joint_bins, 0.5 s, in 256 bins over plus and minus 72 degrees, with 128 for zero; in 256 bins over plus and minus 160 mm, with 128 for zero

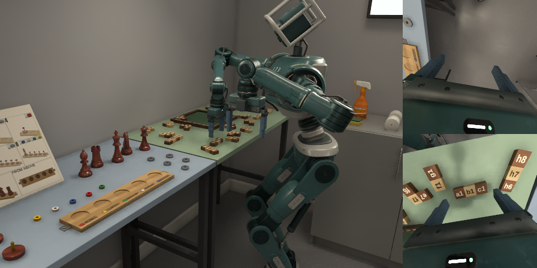R joints 102 18 -112 111 -86 69 -65, 364 -25 860, 0 0 -100, 42 91 0, 103. L joints 117 102 -91 125 -80 113 -95, 266 439 1013, 0 1 -100, -86 50 0, 110. Torso joints 345. Base. Camera 353 1590 1373, 5 -95 -31, -100 -6 2

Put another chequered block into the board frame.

127 127 127 128 126 127 129 240 128 128 128 128 128 128 128 255 128 128 128 128
